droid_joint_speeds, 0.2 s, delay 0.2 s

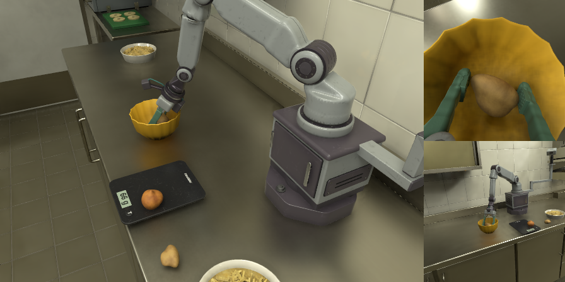R joints 62 62 104 153 19 11, 271 -439 51, 36 -37 -86, -71 -70 0, 72. Camera 519 482 643, -35 -73 -58, -90 44 0

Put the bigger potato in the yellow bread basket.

[0.00, 0.03, -0.03, 0.00, 0.00, 0.00, 0.38]
